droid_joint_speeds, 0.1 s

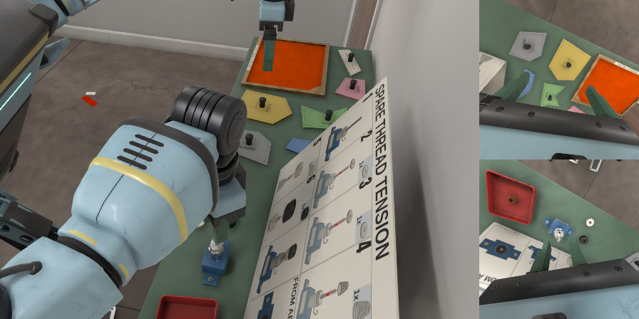R joints 130 31 -90 97 -81 94 -144, 520 -130 108, 1 1 -100, -50 86 0, 33. L joints 145 39 -105 75 108 -96 34, 594 295 180, 0 0 -100, 0 100 0, 110. Torso joints 366. Camera 567 -493 602, -2 72 -69, 100 6 3

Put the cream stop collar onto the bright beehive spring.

[0.01, -0.16, 0.04, 0.12, 0.02, -0.02, 0.29, 0.70, 0.00, 0.00, 0.00, 0.01, 0.00, 0.00, 0.01, 0.00, 0.001]
